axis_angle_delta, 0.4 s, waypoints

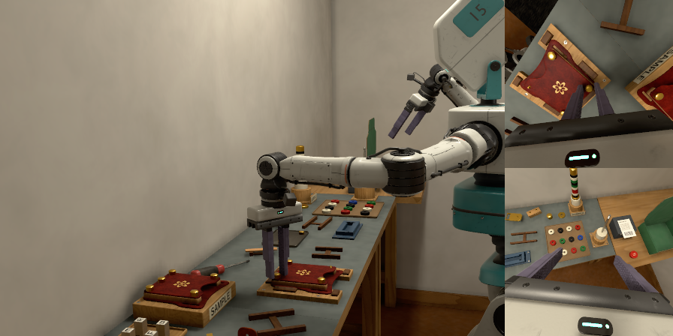R 462 -330 1132, 57 -3 -82, -6 -100 0, 128. L 390 590 886, 0 0 -100, 36 93 0, 27. Base. Camera -331 1575 1338, 61 -77 -16, -79 -62 -4

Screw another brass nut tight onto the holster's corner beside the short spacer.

right position: 0.0 -0.1 0.0; rotation: 0.56 -0.18 0.81 0.2
left position: 0.0 0.0 -0.1; rotation: 0.00 0.00 -1.00 28.9; gripper: 0.5
base: 0.0 0.0 0.0
